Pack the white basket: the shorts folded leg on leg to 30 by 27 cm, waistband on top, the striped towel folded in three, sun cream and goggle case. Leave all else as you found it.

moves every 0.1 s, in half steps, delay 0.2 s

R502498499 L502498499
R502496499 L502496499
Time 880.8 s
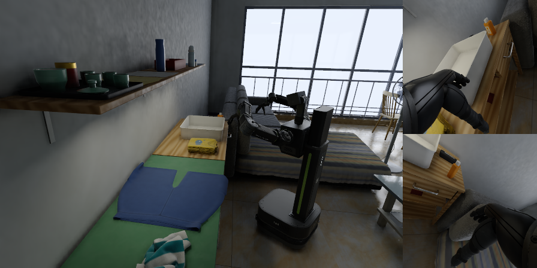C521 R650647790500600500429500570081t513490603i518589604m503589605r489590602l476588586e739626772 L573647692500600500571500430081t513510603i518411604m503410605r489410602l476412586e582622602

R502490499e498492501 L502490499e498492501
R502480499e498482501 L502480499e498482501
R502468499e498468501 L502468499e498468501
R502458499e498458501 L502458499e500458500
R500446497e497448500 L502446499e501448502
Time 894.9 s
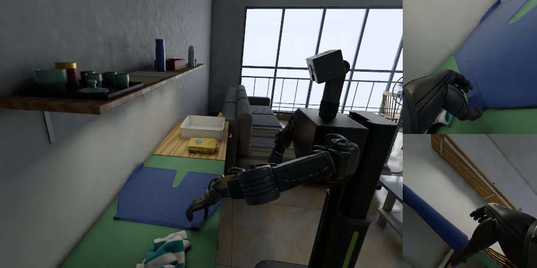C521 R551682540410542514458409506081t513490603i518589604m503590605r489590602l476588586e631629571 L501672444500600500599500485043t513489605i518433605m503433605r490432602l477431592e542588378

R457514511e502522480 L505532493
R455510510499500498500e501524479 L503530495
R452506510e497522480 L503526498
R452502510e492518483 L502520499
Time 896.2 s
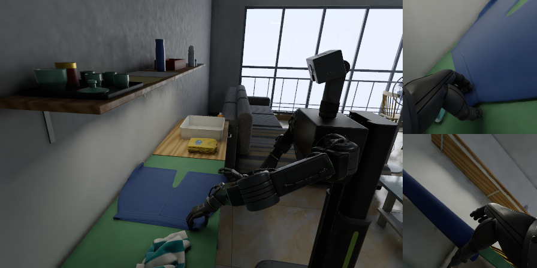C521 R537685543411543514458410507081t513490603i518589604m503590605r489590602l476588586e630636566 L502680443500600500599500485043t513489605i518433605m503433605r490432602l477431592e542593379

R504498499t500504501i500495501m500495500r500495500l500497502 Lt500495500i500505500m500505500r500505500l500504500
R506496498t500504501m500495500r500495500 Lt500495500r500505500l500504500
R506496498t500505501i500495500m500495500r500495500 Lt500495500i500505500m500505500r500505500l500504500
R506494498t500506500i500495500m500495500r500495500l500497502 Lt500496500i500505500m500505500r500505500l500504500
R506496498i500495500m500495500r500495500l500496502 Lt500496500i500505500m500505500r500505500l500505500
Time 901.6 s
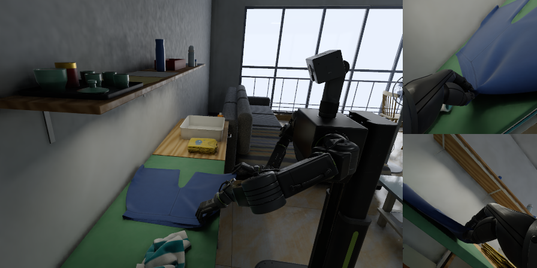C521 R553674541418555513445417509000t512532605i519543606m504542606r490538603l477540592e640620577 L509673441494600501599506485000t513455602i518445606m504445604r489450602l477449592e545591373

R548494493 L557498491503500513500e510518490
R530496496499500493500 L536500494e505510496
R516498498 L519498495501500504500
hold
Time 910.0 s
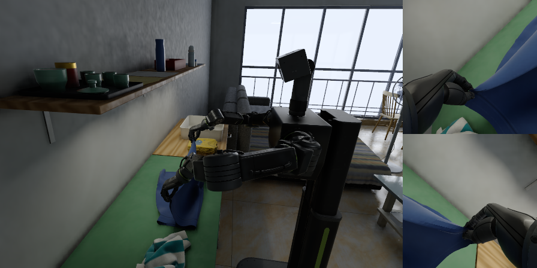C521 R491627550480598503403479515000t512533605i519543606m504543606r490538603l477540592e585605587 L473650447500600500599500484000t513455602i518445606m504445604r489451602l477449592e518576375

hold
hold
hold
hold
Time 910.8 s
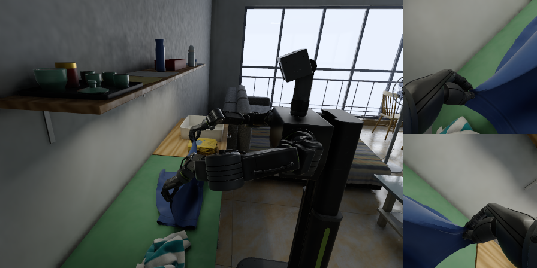C521 R491627550479598503403479515000t512533605i519543606m504543606r490538603l477540592e584605587 L474650447500600500599500485000t513455602i518445606m504445604r489451602l477449592e518576376

hold
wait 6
R493502501499500498500 L499500498499500498500
R483508501499500496500 L496504501500500497500
R467514503499500493500 L490506500499500493500
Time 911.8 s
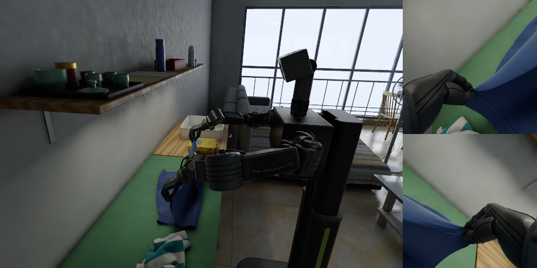C521 R491627550479598503403479515000t512533605i519543606m504543606r490538603l477540592e584605587 L474650447500600500599500485000t513455602i518445606m504445604r489451602l477449592e518576376

R455522505500500490500 L486510501498500491500
R444528506499500488500 L483514501499500488500
R439534507497500487500 L480516500499500488500
R437538507499500486500 L480518500497500487500
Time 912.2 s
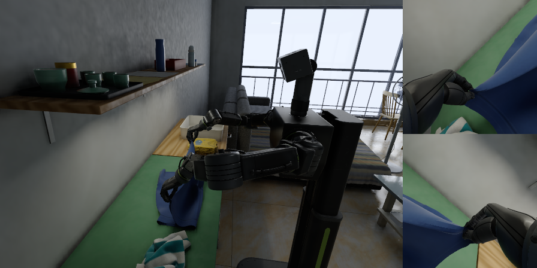C521 R487629551483598503403482515000t512533605i519543606m504543606r490538603l477540592e580607585 L472651447503600500599497484000t513455602i518445606m504445604r489451602l477449592e518576377

R438540505498500484500 L480520500499500486500
R438542505498500484500 L481520502498500484500
R441544506498500484500 L480522503498500484500
R442546505498500484500 L481522502498500484500
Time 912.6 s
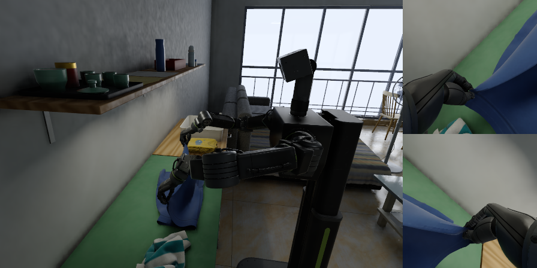C521 R477635552491600501402491515000t512533605i519543606m504543606r490538603l477540592e571611580 L469654447510599498598490485000t513455602i518445606m504445604r489451602l477449592e516577380

R445548505498500484500 L481524502498500484500
R445548505498502484500 L481524502498500484500
R448550505499502483500 L483526501498500484500
R450552504499502483500 L483526501498500484500
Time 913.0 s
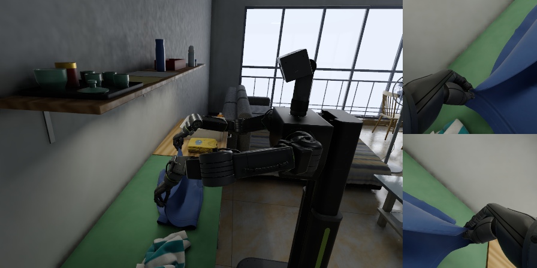C521 R468643553500600499401500515000t512533605i519543606m504542606r490538603l477540592e562612573 L466657448519598497597480485000t513455602i518445606m504445604r489451602l477449592e514579384

R452556504499500483500 L484528502498500484500e488518537
R454558503498500484500 L484530502498500484500
R457560503498500484500 L484530502498500484500
R458562502499500483500 L484532502496500482500
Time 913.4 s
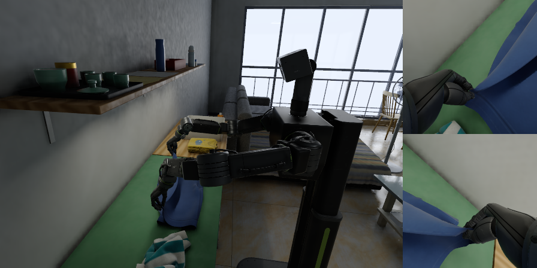C521 R461650554509600498402509515000t512533605i519543606m504542606r490538603l477540592e553613566 L464661448527596496595473485000t513455602i518445606m504445604r489451602l477449592e513582388

R461564503499500483500 L486534501498500481500
R464558500499500486500 L487532500496500482500
R470552501500500487500 L490530500498500484500
R484536500501500492500 L493520501
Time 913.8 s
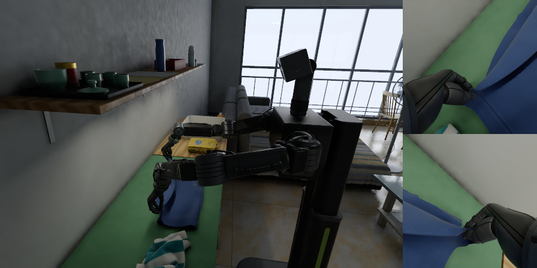C521 R453661554520598496403520515000t512533605i519543606m504542606r490538603l477540592e543610555 L461667449537593494591462486000t513455602i518445606m504445604r489451602l477449592e511586394

hold
L502504499
R509498498502500499500
hold
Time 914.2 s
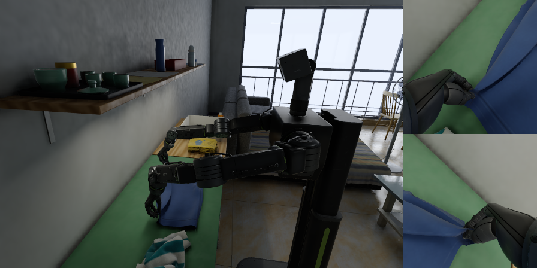C521 R449668555526597495405526515000t512533605i519543606m504542606r490538603l477540592e532603540 L459671449544590493588456486000t513455602i518445606m504445604r489451602l477449592e511590399

hold
hold
hold
R506496498e504504502
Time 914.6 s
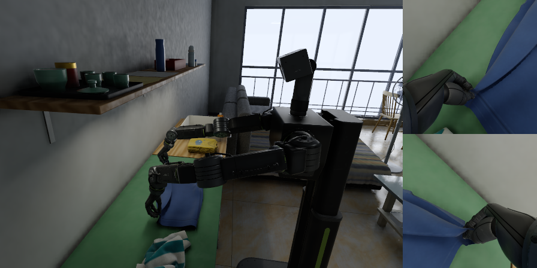C521 R449668555526596496405527515000t512533605i519543606m504542606r490538603l477540592e531601538 L459671449544590493589456486000t513455602i518445606m504445604r489451602l477449592e511590399

Re510518515 L503496500
Re512534529 Le498508501
R509496498e516544533 Le497512500
Re514546530 Le498516497
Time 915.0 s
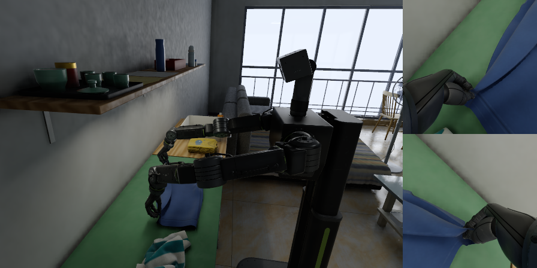C521 R449668555526596496405526515000t512533605i519543606m504542606r490538603l477540592e531602539 L459671449544590493589456486000t513455602i518445606m504445604r489451602l477449592e511590399

Re510544525 Le499522496
Re506538521 Le499524496
R506498498e503532513 L503498498e499524496
Re501524507 L503500498e499520498
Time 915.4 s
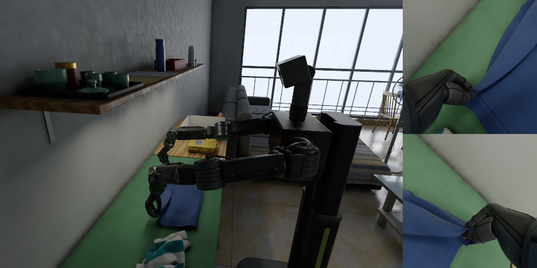C521 R449668555526596496405527515000t512533605i519543606m504542606r490538603l477540592e534609545 L459671449544590493589456486000t513455602i518445606m504445604r489451602l477449592e511592398

hold
hold
hold
R504498499
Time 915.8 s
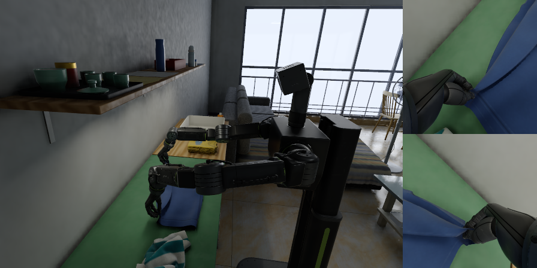C521 R450668554526596496405527515000t512533605i519543606m504542606r490538603l477540592e535614548 L459671449544590493589456486000t513455602i518445606m504445604r489451602l477449592e511594396

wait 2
R503500498 L502500499500500497500
R497508500499500498500 L500504500
R494518499499500496500 L500508500499500496500
R496518498e454444416 L500508500499500496500
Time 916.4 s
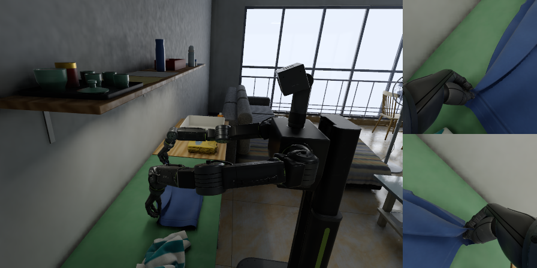C521 R450668555526596496405527515000t512533605i519543606m504542606r490538603l477540592e535615548 L459671449544590493589456486000t513455602i518445606m504445604r489451602l477449592e511595396

Re466458435
L502500499
R510498497502500499500
hold
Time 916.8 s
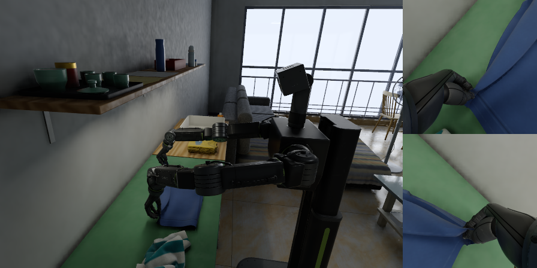C521 R448671555528596495405529514000t512533605i519543606m504542606r490538603l477540592e530608538 L459672449546588493587453486000t513455602i518445606m504445604r489451602l477449592e510596398

hold
hold
hold
hold
R509502498500500503500e512528529 L502502499
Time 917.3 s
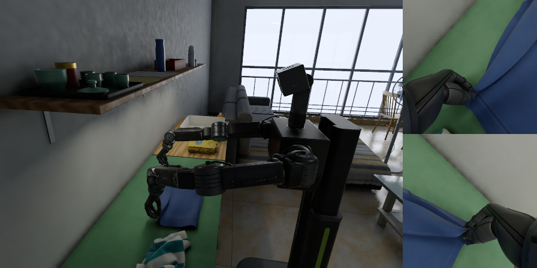C521 R448671554529596496406529515000t512533605i519543606m504542606r490538603l477540592e529607536 L459672449546588493587453486000t513455602i518445606m504445604r489451602l477449592e510596398

R513508497e528546549 L502508499
R517514499501500504500e536558558 L500512500
R522518498501500504500 L500514500
R520518497501500504500 L500514500
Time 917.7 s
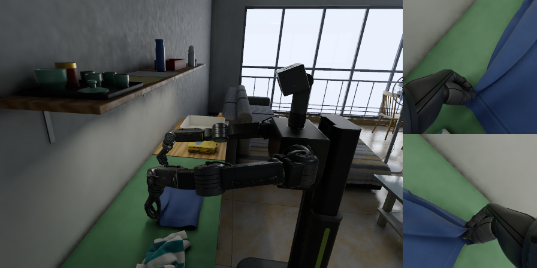C521 R448672554528596496405528515000t512533605i519543606m504542606r490538603l477540592e530610539 L459673449546588493587453486000t513455602i518445606m504445604r489451602l477449592e510596398

R519516495 L502514499
R515510496500500503500
hold
hold
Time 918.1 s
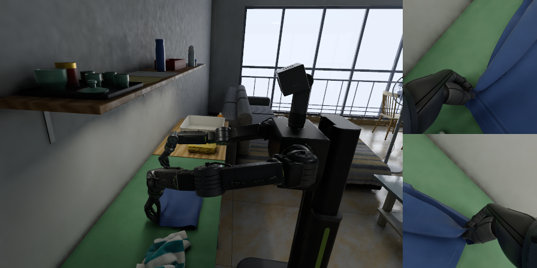C521 R451675554526596497405526515000t512533605i519543606m504542606r490538603l477540592e536617547 L459675449546588493587453486000t513455602i518445606m504445604r489451602l477449592e510598399

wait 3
R504498499
R506498498
R507498499
hold
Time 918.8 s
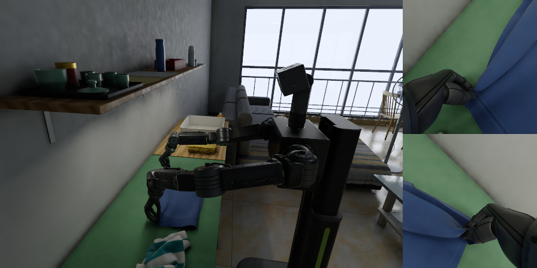C521 R451675554526597496405526515000t512533605i519543606m504542606r490538603l477540592e537619548 L459675449546588493587453486000t513455602i518445606m504445604r489451602l477449592e510598399

hold
R506498498
hold
hold
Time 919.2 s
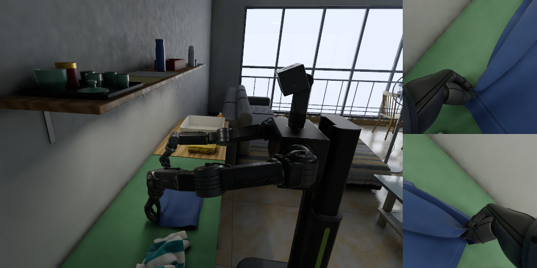C521 R451675554526597496405526515000t512533605i519543606m504542606r490538603l477540592e537619549 L459675449546588493587453486000t513455602i518445606m504445604r489451602l477449592e510598399

hold
Rt507540474i496477487m501488493r499503500l499502500 L500498500t505472478i499525489m500507497r500498500l499499500
R502496499500500503500t503518490i498496497m500502497r499510501l497510501 L498498501t502493495i499511496m500499500r500491501l499492500
Rt501490499i500516500m500517499r499524501l498525501 L498498501t500523502i500494499m500491501r500484501l500489501
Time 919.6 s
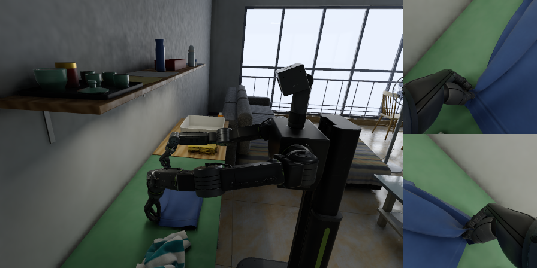C521 R452675554526597496405526515000t512533605i519543606m503542606r490538603l477540592e538619549 L459675449546588493587453486000t513455602i518445606m504445604r489451602l477449592e510598399

Rt501478500i500521500m501521500r499527501l500525500 L497498500t500533503i502488500m500488502r501488500l500486500
R502496499t501473501i499522499m501519500r500518499 L497498500t500536502i501486500m500488502r500490499l501489499
R502496499501500502500t500482501i499514499m500512500r501509498 L497498500t500520501i500491500m500494501
Rt500494500i499505500m500505500l501504499 L497498500t500506500i500498500m500498500
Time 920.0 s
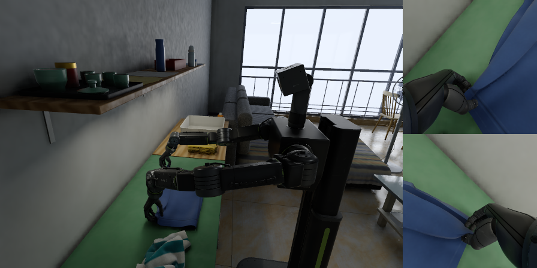C521 R451675554525597496404525515025t513522604i518559606m503560606r488563604l475564593e538620549 L458675449546588493587453486028t513477604i518437606m504436605r490437602l477436593e510599400

R502496499501500504500 L497498500l500499500
Ri500499500 L496498501
R503496500t500501500 L496498501
R503494500
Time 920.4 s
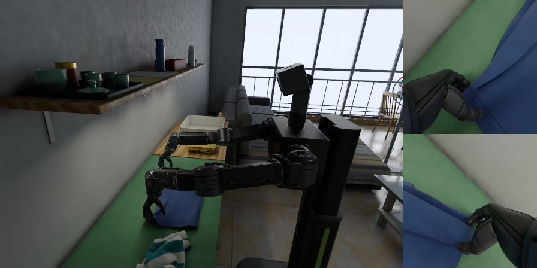C521 R451675554524597497404524515044t513511605i517568606m503568606r489568602l477569592e538620549 L457675449546588493587453486044t512489605i518433606m504432605r489433602l477431592e510599401

R502494499 L497498500
R502494499501500502500
hold
hold
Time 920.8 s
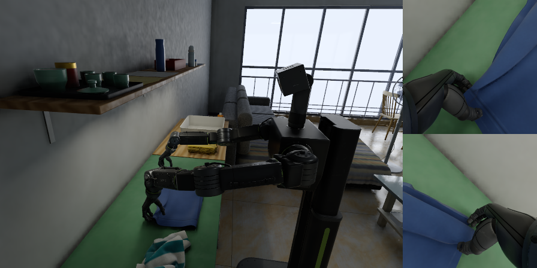C521 R451674554523597497404523515043t513511605i517567605m504568606r489568602l477569592e538620550 L456675449546588493587453486044t512489605i518433606m504432605r489433602l477431592e510599401

R504498499
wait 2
R500486503501500507500 L490488500501500507500
R492472506501500512500 L478478502503500513500
R490452510502500519500 L470460501505500522500
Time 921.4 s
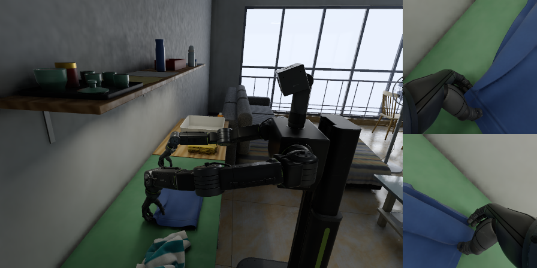C521 R451674554522597497404522515043t513511605i517567605m504568606r489568602l477569592e538620550 L456675449546588493587453486044t512489605i518433606m504432605r489433602l477431592e510599402

R491434512503500523500 L472444499504500528500
R504414512504500525500 L488424491505500532500
R520402510503500523500 L508410484505500532500e516430434
R541394506503500520500 L530396474506500531500
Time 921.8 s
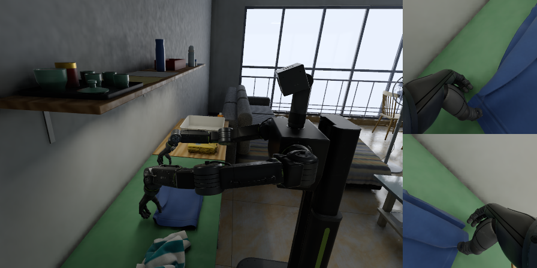C521 R449669556515599498402515515043t513511605i517567605m504568606r489568602l477569592e541620554 L452671450538592494591461486044t512489605i518433606m504432605r489433602l477431592e510597400

R555392502502500516500 L546392469507500528500
R567398501501500512500e553480568 L555394467504500525500
R573406499e552462569 L559402469505500522500
R579416497e554450569 L562410472502500519500
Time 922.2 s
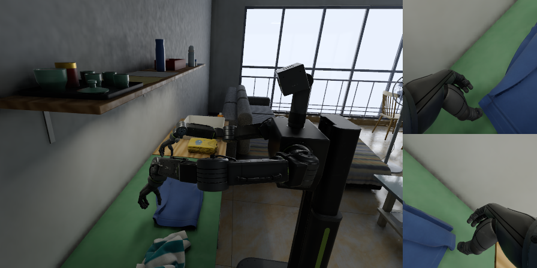C521 R452653557503600500401503515043t513511605i517567605m504568606r489568602l477569592e548620564 L453656447522598497596478485044t512489605i518433606m504432605r489433602l477431592e513585388

R584424497e555440566 L566418474504500518500
R593432495e565436566 L570424476502500516500
R599438493e569434562 L573430476501500514500
R603448492e573434557 L572438479501500512500
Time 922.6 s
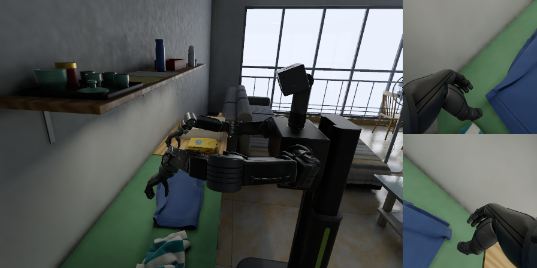C521 R463640557499600501401499516043t513511605i517567605m504568606r489568602l477569592e557614575 L462642442510600499598490485044t512489605i518433606m504432605r489433602l477431592e520577376

R601458492e571438548 L571448480500500510500
R586470493e562448537 L562460485
R569478494e552462528 L547472489501500504500
R545488495 L531482494
